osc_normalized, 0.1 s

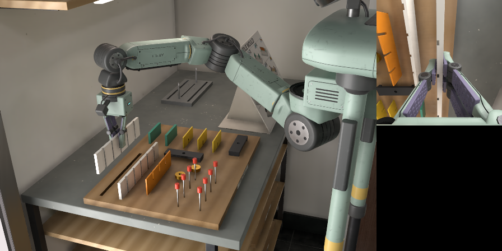R 706 235 123, 1 0 -100, 98 21 1, 8. Base. Camera -77 1081 690, 49 -76 -42, -85 -53 -3

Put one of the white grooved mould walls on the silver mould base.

[-0.004, 0.002, 0.006, 0.000, 0.000, 0.000, 1.00, 0.000, 0.000, 0.000]
